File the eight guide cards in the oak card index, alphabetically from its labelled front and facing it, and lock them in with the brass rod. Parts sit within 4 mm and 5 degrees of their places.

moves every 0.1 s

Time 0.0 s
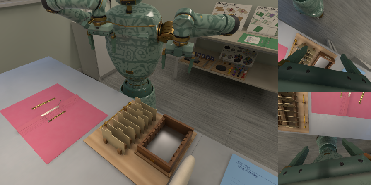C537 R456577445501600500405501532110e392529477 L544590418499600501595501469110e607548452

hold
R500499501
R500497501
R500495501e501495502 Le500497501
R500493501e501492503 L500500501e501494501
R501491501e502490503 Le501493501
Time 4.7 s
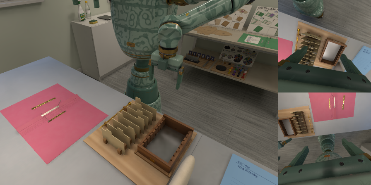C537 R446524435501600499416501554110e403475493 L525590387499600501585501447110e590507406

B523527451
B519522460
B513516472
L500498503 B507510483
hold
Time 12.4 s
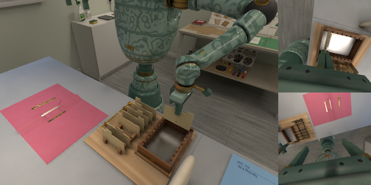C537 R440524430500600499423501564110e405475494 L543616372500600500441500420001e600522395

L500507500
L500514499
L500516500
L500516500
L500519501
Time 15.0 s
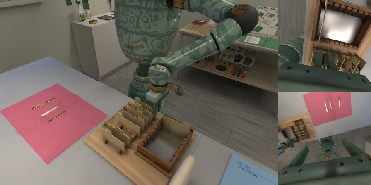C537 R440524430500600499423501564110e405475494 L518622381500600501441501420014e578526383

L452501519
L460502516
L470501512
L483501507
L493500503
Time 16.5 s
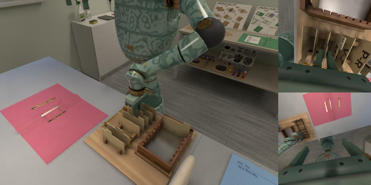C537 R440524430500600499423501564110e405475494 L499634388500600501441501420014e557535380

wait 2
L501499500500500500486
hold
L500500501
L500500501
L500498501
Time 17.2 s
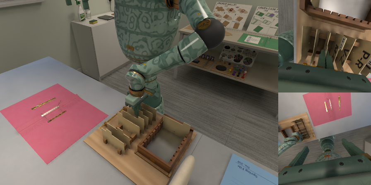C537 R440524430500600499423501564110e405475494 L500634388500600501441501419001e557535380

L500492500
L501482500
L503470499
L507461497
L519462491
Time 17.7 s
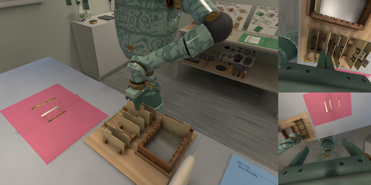C537 R439524430501600499423501564110e405475494 L501622387500600501440500420001e562529379

L530469484e537479505
L539481480e540484509
L543490478
L545497477
L545500477
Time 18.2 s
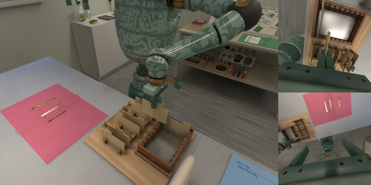C537 R440524430501600499423501564110e405475494 L520613377499600501440500420001e583522385

L544503478
L541505479
L532506483
L521506489
L510504495
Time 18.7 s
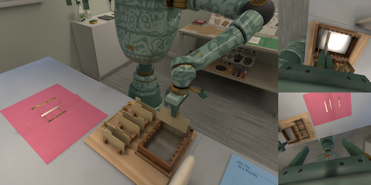C537 R440524430500600499423501564110e405475494 L539615367500600501440500420001e595522392

hold
hold
hold
hold
L500507500
L500514501
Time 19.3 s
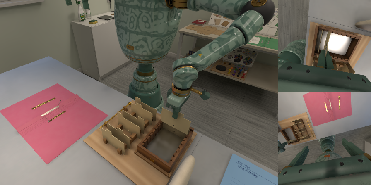C537 R440524430500600499423501564110e405475494 L539616367500600501441500420001e595522392

L500516501
L500515500
L500519500
L500523501
L500521501
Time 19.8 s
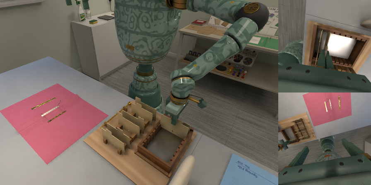C537 R440524431500600499423501564110e405475494 L539626367500600501441501420001e590526389

L500515500
L500508500
L500504500
hold
hold
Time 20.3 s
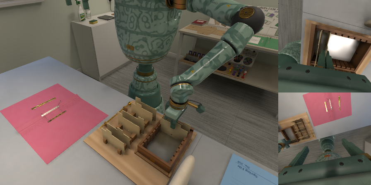C537 R440524430500600499423501564110e405475494 L539632367500600501441500420001e588528388

hold
hold
hold
L500499501
hold
hold
hold
L501499500499500500512
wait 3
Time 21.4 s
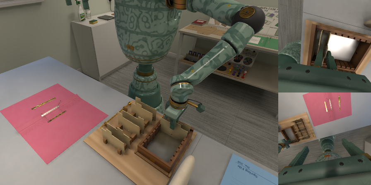C537 R440524431500600499423501564110e405475494 L539632367500600500441500420013e589528388

L500495501
L499486501
L497472500501500500500
L494459500e512484505
L485455498
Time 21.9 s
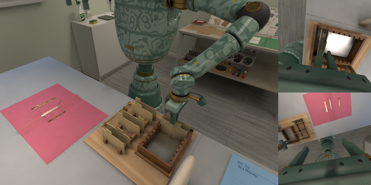C537 R440524430500600499423501564110e405475494 L538621367500600500441500420013e593524390

L472460496
L459471494
L450485493
L447495492
L446498492
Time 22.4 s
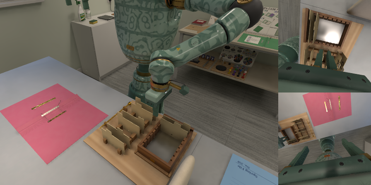C537 R439524430500600499423501564110e405475494 L517608364500600501440501420013e579521383

L446501493
L446504493
L447509492e446507494
L448514492499500501500e445510498
L450520492
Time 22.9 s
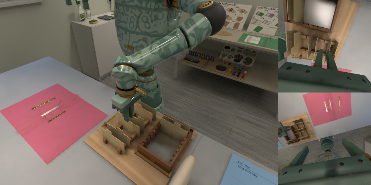C537 R440524430500600499423501564110e405475494 L489612359500600502440501420013e550524378

L454525493
L462523494
L472518496
L484511497
L494505498
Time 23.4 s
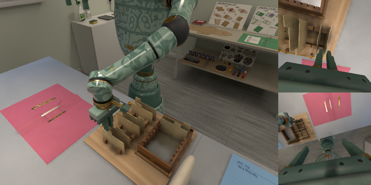C537 R439524430500600499423501564110e405475494 L471623357500600502441501420013e530534383

L500501499
hold
hold
hold
hold
L500499499
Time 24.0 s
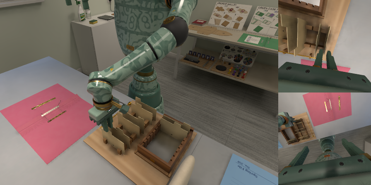C537 R439524430500600499423501564110e405475494 L471623357499600501441500420013e530534383

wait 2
L501500500
hold
L501501500
L500505501
L500510501
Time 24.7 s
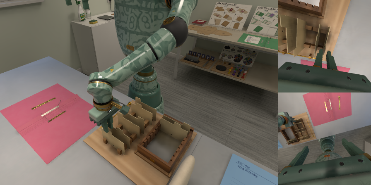C537 R440524430500600499423501564110e405475494 L471624356499600501441500420013e529535383

L501517500
L501522500
L500520501
L500514501
L500507501
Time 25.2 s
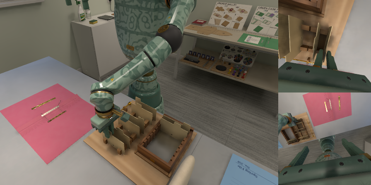C537 R439524430500600499423501564110e405475494 L471633356500600501441501420013e526542386

hold
hold
L500499500500500500486
hold
hold
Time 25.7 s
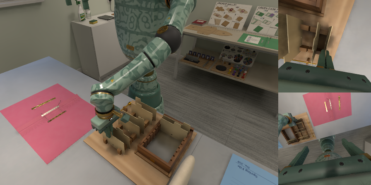C537 R439524430500600499423501564110e405475494 L471634356499600501441500420001e526542386

hold
L501498500
L500489500
L500478500
L500462501e511472489
L502451501e515465487
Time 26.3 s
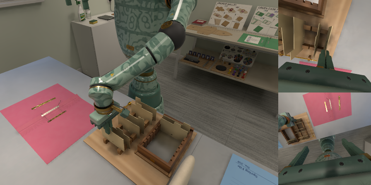C537 R439524430501600499423501564110e405475494 L471628356499600501441500420001e529536383

L509445502e523463487
L519449503e532465489
L534459504
L547475507
L554487508
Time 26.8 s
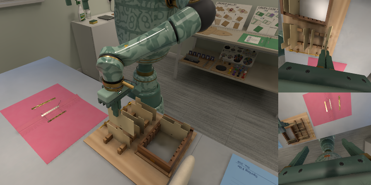C537 R439524431501600499423501564110e405475494 L484602358499600500440499420001e548520378

L556495508
L557499508
L557501509
L558505509
L556510508
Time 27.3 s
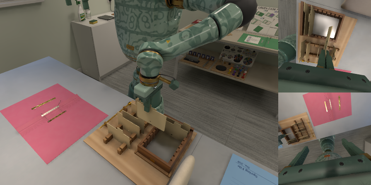C537 R439524430501600499423501564110e405475494 L513602362499600500440499420001e577518382

L552521507
L543530507
L530529505
L518522503
L508512501
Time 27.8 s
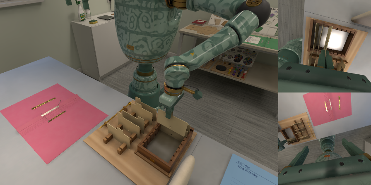C537 R440524430501600499423501564110e405475494 L532615365499600501440500420001e590522389

L503504500
hold
hold
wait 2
L499499501
hold
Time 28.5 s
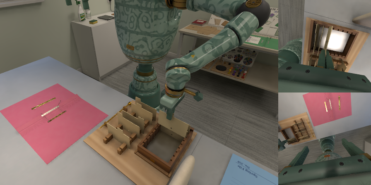C537 R440524430500600499423501564110e405475494 L533616365500600501440500420001e590523389

hold
hold
L500507501
L500515501
L500517500e490504495
L500516500e492503496
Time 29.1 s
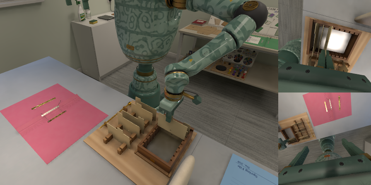C537 R440524430500600499423501564110e405475494 L533621365500600501440501420001e588524387

L500519500499500500500e491505496
L500523501
L500520500
L501516500
L500509500
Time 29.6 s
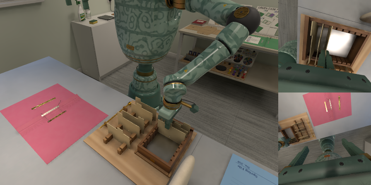C537 R439524430500600499423501564110e405475494 L533631365500600500441500420001e583528386

L500503501
L500501501
hold
hold
hold
L500499500500500500513
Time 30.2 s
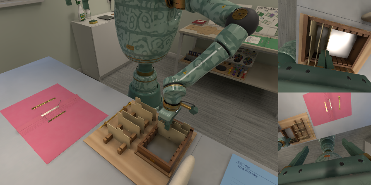C537 R440524430500600499423501564110e405475494 L533632365500600500441500420001e583528385

hold
hold
hold
L500494501
L500485501
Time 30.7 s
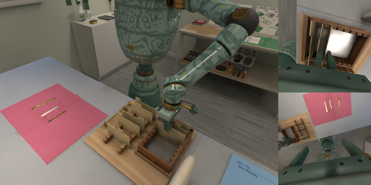C537 R439524430500600499423501564110e405475494 L533631365500600500440500420014e583528385

L498473504
L494461509
L489461520
L481469532
L476484541
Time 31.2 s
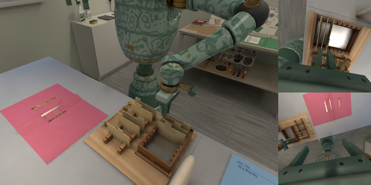C537 R440524431500600499423501564110e405475494 L528615373500600500440500420014e589523388

L473498546e481500490
L474510546
L475517543
L480520536
L486517526501500501500
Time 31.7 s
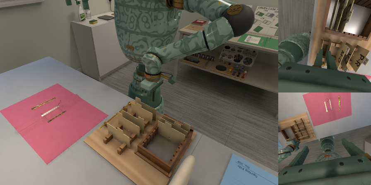C537 R439524430500600499423501564110e405475494 L515620395501600500440500420014e575526382

L492511516
hold
L499501501
hold
hold
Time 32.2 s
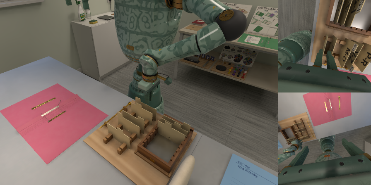C537 R440524430500600499423501564110e405475494 L513623399500600501440500420014e572529381

L500504500
L500510500
L500518500
L500522500
L500520500
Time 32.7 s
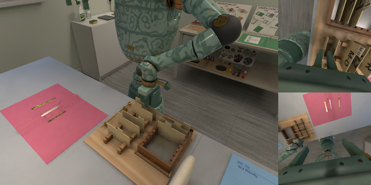C537 R439524430500600499423501564110e405475494 L513631399500600501441501420014e569533381

L501514500
L501506501
L500502501
hold
L500499500500500500486
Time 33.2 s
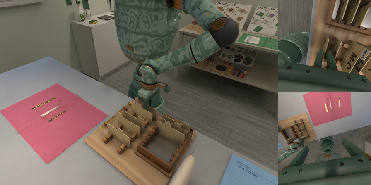C537 R439524430500600499423501564110e405475494 L513634399500600501441500420014e568535382

hold
hold
hold
L500498500
L500489500
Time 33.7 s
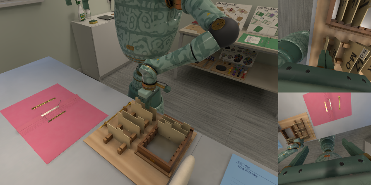C537 R439524430500600499423501564110e405475494 L513633399500600501441501420001e568535382

L500477500
L501462498e511478499
L503451495
L506446490
L510448482
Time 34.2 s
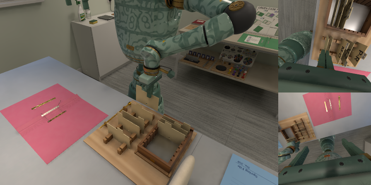C537 R439524431501600499423501564110e405475494 L515610396499600501440500420001e577524382

L516457470
L522469460
L525483453
L527494450500500499500
L527502450
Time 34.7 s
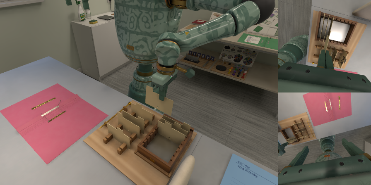C537 R440524431501600499423501564110e405475494 L527599373499600501440500420001e592518389

L527509450
L523523457
L518535468e490504494
L511536482e486506492
L504527492
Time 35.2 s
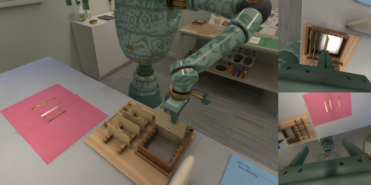C537 R439524430500600499423501564110e405475494 L536613356500600501440501420001e590520388

L501516499
hold
hold
hold
L500507500
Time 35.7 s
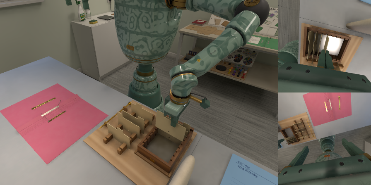C537 R440524430500600499423501564110e405475494 L536616356500600501440500420001e588522387

L500514500
L500516501
L500515501
L501520500
L501523500
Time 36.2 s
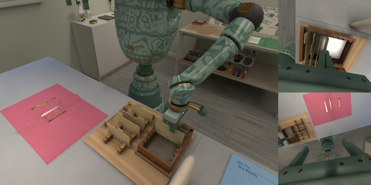C537 R440524431500600499423501564110e405475494 L536626356500600501440500420001e585525386

L500520500
L500515501499500501500
L500509501
L500504500
hold
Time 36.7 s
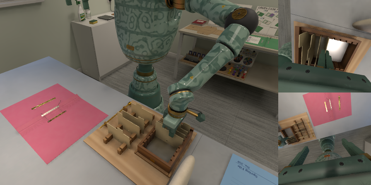C537 R440524431500600499423501564110e405475494 L536632356499600500441499420001e582528385

hold
hold
L500499501500500500513
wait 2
L500500500
L500494500
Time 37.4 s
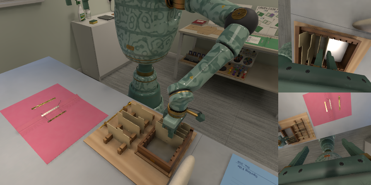C537 R440524430500600499423501564110e405475494 L536632356499600500441499420014e582528385

L500484500
L498471501
L495458504
L485454510
L473460517e498485498
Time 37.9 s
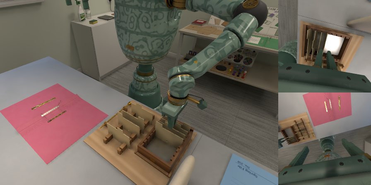C537 R440524430500600499423501564110e405475494 L533615358499600500440499420014e588522387

L462474523
L455488528
L452501529
L453511529
L455519528
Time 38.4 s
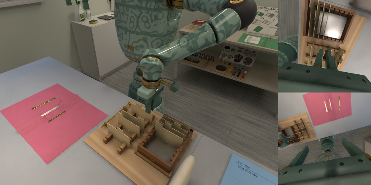C537 R440524430500600499423501564110e405475494 L510611371500600500440500420014e573521381

L459525526e453512491
L466526522501500500500
L476522515
L487514509
L495506504
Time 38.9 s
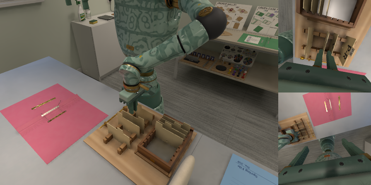C537 R439524430500600499423501564110e405475494 L495623381500600501441501420014e555527378

L499501501
hold
hold
L500504500
L500510500
L501518500
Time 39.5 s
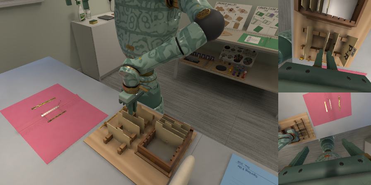C537 R440524431500600499423501564110e405475494 L494625381500600501441501420014e554529379

L501522500
L500520500
L500513500
L500507500
hold
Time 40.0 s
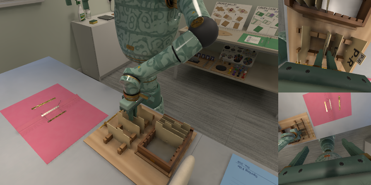C537 R439524430500600499423501564110e405475494 L494634381500600501441501420014e551534380

hold
L501499501500500500486
hold
hold
hold
L500498500
